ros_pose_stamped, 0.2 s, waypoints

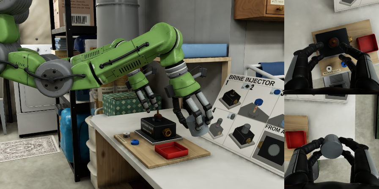R 554 -373 174, 35 -13 -93, 2 -99 14, 35, tips 18 -26 146, 18 25 146, -18 25 146, -18 -25 146. L 575 -18 144, 42 -9 -90, -22 -98 0, 42, tips 18 29 147, 18 -29 147, -18 -29 147, -18 29 147. Base. Camera 108 -1000 403, 40 90 -19, 91 -40 -1
right_pose: {position: {x: 0.5540, y: -0.3731, z: 0.1740}, orientation: {x: 0.981, y: 0.024, z: 0.178, w: 0.069}}
right_gripper: {position: 0.0348}
right_thumb: {thumb_x: 0.0182, thumb_y: -0.0256, thumb_z: 0.1458}
right_index: {index_x: 0.0184, index_y: 0.0252, index_z: 0.1458}
right_middle: {middle_x: -0.0184, middle_y: 0.0253, middle_z: 0.1457}
right_ring: {ring_x: -0.0184, ring_y: -0.0253, ring_z: 0.1457}
left_pose: {position: {x: 0.5748, y: -0.0175, z: 0.1441}, orientation: {x: 0.969, y: -0.108, z: 0.220, w: 0.024}}
left_gripper: {position: 0.0418}
left_thumb: {thumb_x: 0.0184, thumb_y: 0.0286, thumb_z: 0.1466}
left_index: {index_x: 0.0184, index_y: -0.0292, index_z: 0.1469}
left_middle: {middle_x: -0.0184, middle_y: -0.0292, middle_z: 0.1469}
left_ring: {ring_x: -0.0184, ring_y: 0.0290, ring_z: 0.1466}
base: {forward: 0.0000, left: 0.0000, turn_left: 0.000}

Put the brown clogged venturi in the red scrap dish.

right_pose: {position: {x: 0.5539, y: -0.3731, z: 0.1740}, orientation: {x: 0.981, y: 0.024, z: 0.178, w: 0.068}}
right_gripper: {position: 0.0196}
right_thumb: {thumb_x: 0.0177, thumb_y: -0.0092, thumb_z: 0.1406}
right_index: {index_x: 0.0224, index_y: 0.0002, index_z: 0.1368}
right_middle: {middle_x: -0.0144, middle_y: 0.0012, middle_z: 0.1367}
right_ring: {ring_x: -0.0144, ring_y: -0.0003, ring_z: 0.1367}
left_pose: {position: {x: 0.6145, y: -0.0333, z: 0.1571}, orientation: {x: 0.966, y: -0.137, z: 0.218, w: 0.030}}
left_thumb: {thumb_x: 0.0184, thumb_y: 0.0287, thumb_z: 0.1465}
left_index: {index_x: 0.0184, index_y: -0.0293, index_z: 0.1468}
left_middle: {middle_x: -0.0184, middle_y: -0.0298, middle_z: 0.1468}
left_ring: {ring_x: -0.0184, ring_y: 0.0287, ring_z: 0.1461}
base: {forward: -0.0001, left: 0.0001, turn_left: 0.000}
